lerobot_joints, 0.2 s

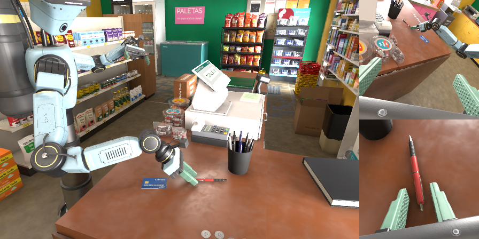R joints -15 47 25 100 -144 58 19, 411 -613 936, 63 -29 -72, -42 -91 0, 34. L joints 62 46 -42 102 -55 70 -27, 432 99 1233, -9 -93 -35, -95 -3 30, 110. Torso joints 363. Camera 97 -1183 1450, 38 83 -41, 91 -42 0
{"right_j1.pos": -15.1, "right_j2.pos": 46.7, "right_j3.pos": 25.2, "right_j4.pos": 100.3, "right_j5.pos": -143.5, "right_j6.pos": 57.9, "right_j7.pos": 18.5, "right_grip.pos": 31, "left_j1.pos": 61.8, "left_j2.pos": 45.6, "left_j3.pos": -41.9, "left_j4.pos": 102.1, "left_j5.pos": -54.7, "left_j6.pos": 70.2, "left_j7.pos": -27.2, "left_grip.pos": 100, "t1.pos": 362.5}

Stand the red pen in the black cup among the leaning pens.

{"right_j1.pos": -15.1, "right_j2.pos": 46.7, "right_j3.pos": 25.2, "right_j4.pos": 100.3, "right_j5.pos": -143.5, "right_j6.pos": 58.0, "right_j7.pos": 18.5, "right_grip.pos": 31, "left_j1.pos": 61.8, "left_j2.pos": 45.6, "left_j3.pos": -41.9, "left_j4.pos": 102.1, "left_j5.pos": -54.7, "left_j6.pos": 70.2, "left_j7.pos": -27.2, "left_grip.pos": 100, "t1.pos": 362.5}
